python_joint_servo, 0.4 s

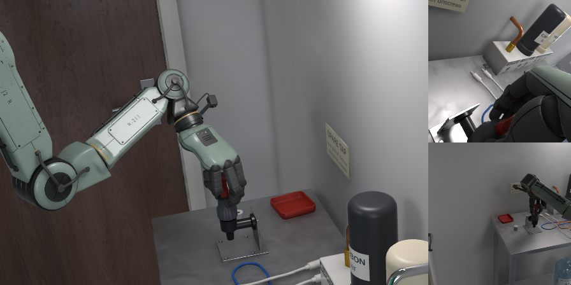R joints -40 6 104 -40 -109 82, 483 174 138, 1 0 -100, 56 -83 1, 27, tips 20 32 149, 31 77 150, 8 80 150, -14 49 78. Torso joints 822. Camera 467 -1143 821, 1 92 -39, 99 -6 -12
arm.servo_j([-0.699, 0.105, 1.815, -0.694, -1.906, 1.435])
arm.gripper.move(0.027)
arm.move_thumb(0.020, 0.032, 0.149)
arm.move_index(0.031, 0.077, 0.150)
arm.move_middle(0.008, 0.080, 0.150)
arm.move_ring(-0.014, 0.049, 0.078)
torso.move(0.822)

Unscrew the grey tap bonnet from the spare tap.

arm.servo_j([-0.675, 0.001, 1.936, -0.634, -1.705, 1.145])
arm.gripper.move(0.011)
arm.move_thumb(0.021, 0.053, 0.143)
arm.move_index(0.030, 0.066, 0.147)
arm.move_middle(0.007, 0.069, 0.146)
arm.move_ring(-0.014, 0.049, 0.073)
